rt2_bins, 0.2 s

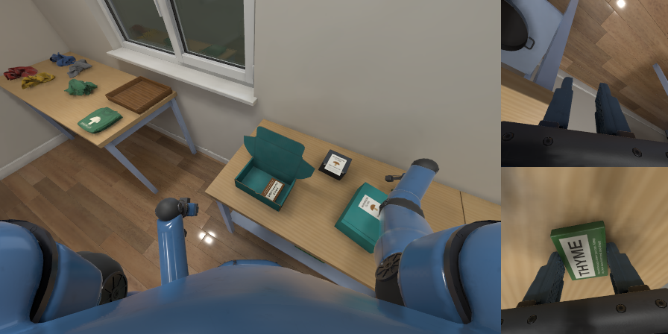R 461 -748 19, -5 -34 -94, 99 -12 0, 55. L 374 264 36, 35 1 -94, 0 100 1, 31. Base. Head 0 55. Camera 102 0 762, 57 0 -82, 0 -100 0

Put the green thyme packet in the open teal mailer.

0 128 128 128 128 128 128 115 128 128 128 128 128 128 170 128 128 128 128 128
